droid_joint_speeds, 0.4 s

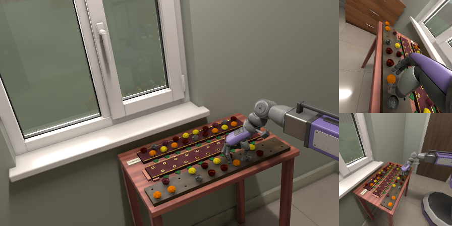R joints -26 92 63 29 -68 -53, 554 352 46, 0 0 -100, 28 96 0, 34, tips 15 22 122, 24 71 123, 6 71 123, -8 31 78, -19 32 71. Torso joints 468. Camera -427 711 804, 88 -11 -46, -19 -97 -12

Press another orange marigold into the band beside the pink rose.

[0.00, -0.03, 0.000, 0.01, 0.03, -0.02, 0.92, 0.001, 0.012, -0.004, 0.000, -0.015, 0.000, 0.000, -0.012, -0.003, 0.000, -0.001, -0.003, 0.000, 0.000, 0.000, 0.000]
